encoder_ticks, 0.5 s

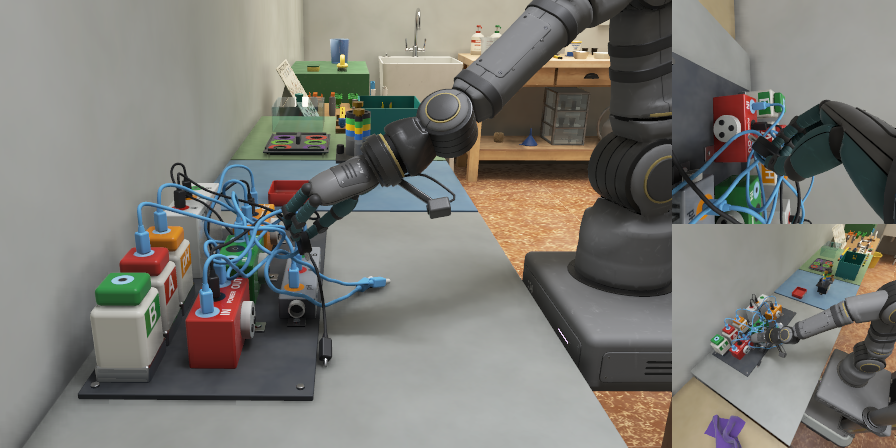R joints -15 4 8 125 60 -18 -90, 520 131 149, 50 -34 -80, 77 59 24, 7, tips 13 28 104, 18 49 105, 4 46 105. Torso joints 521. Base. Camera 476 863 415, 0 -94 -33, -100 0 0
1875,2093,2136,3475,2732,1848,1021,7,13,28,104,18,49,105,4,46,105,521,0,0,2048

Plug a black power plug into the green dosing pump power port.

1871,2291,2060,3278,2745,1610,697,0,15,43,99,17,40,101,3,40,102,521,0,0,2048
